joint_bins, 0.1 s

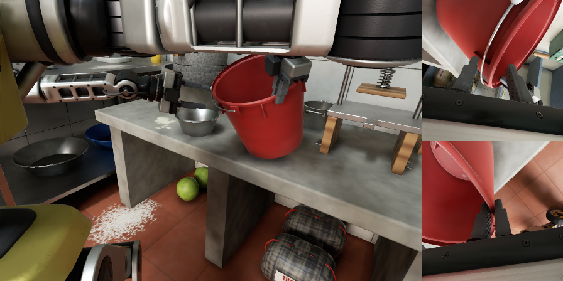R joints 88 134 -82 125 93 -72 -110, 216 -535 246, 38 -10 -92, -91 -21 -35, 8. L joints 57 -14 -87 77 -140 15 -74, 331 -360 217, 9 -98 -19, 0 -19 98, 44. Torso joints 271. Camera -351 -269 395, 90 -16 -42, -16 -99 3

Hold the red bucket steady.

126 125 130 128 127 126 132 0 128 128 128 128 128 128 128 103 128
